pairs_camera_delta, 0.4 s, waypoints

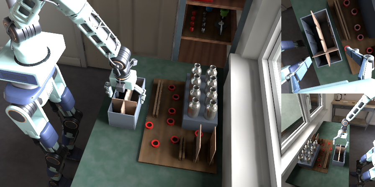R -63 20 1249, 4 52 85, 97 19 -16, 131. Base. Camera 1101, 1 -66 -75

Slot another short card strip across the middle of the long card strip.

position x=+59 y=+3 z=-49 rotation rx=+1.5 ry=+11.3 rz=+11.8 | base forward=+0 left=+0 turn_left=+0.0
